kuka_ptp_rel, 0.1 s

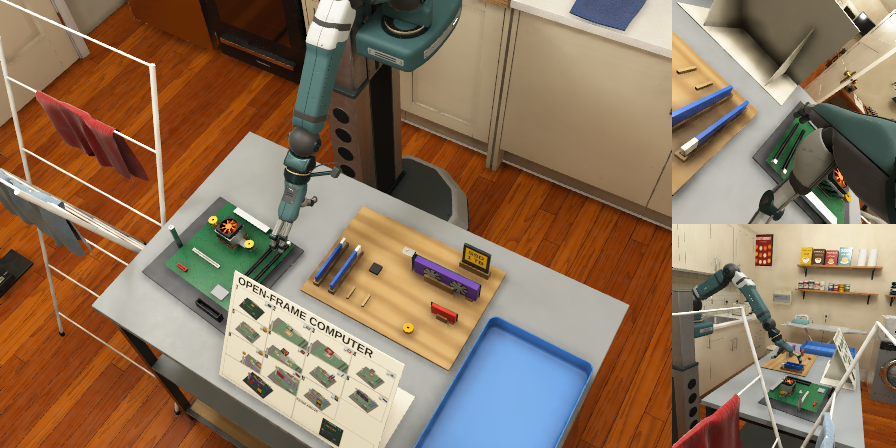R joints 87 48 96 1 0, 104 -621 97, 0 3 -100, 4 -100 -3, 96, tips 15 -36 106, 21 130 107, 4 131 108. Torso joints 750. Base. Camera 845 -1331 1547, -37 43 -82, 83 55 -9

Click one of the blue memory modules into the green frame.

PTP_REL {A1 0.17, A2 -0.03, A3 0.03, A4 0.00, A5 -0.08}
SET_base({forward 26.7, left 0.0, turn_left 0.05})
